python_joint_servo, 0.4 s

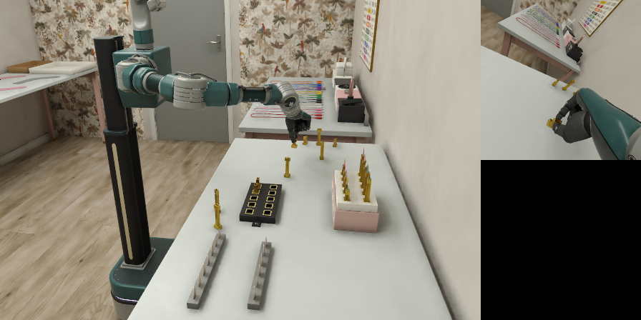R joints 89 40 -97 75 118 -50 -45, 640 -87 89, 3 6 -100, 37 93 7, 0, tips 15 35 125, 16 55 126, 6 44 70, -10 41 63, -21 39 57. Torso joints 666. Base. Camera 687 -1475 579, -17 91 -39, 98 17 -2
arm.servo_j([1.555, 0.693, -1.690, 1.311, 2.065, -0.867, -0.778])
arm.gripper.move(0.000)
arm.move_thumb(0.015, 0.035, 0.125)
arm.move_index(0.016, 0.055, 0.126)
arm.move_middle(0.006, 0.044, 0.070)
arm.move_ring(-0.010, 0.041, 0.063)
arm.move_little(-0.021, 0.039, 0.057)
torso.move(0.666)
base.move(0.000, 0.000, 0.000)

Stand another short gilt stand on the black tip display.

arm.servo_j([1.703, 0.996, -1.824, 1.585, 1.856, -0.751, -0.351])
arm.move_thumb(0.015, 0.038, 0.124)
arm.move_index(0.016, 0.051, 0.125)
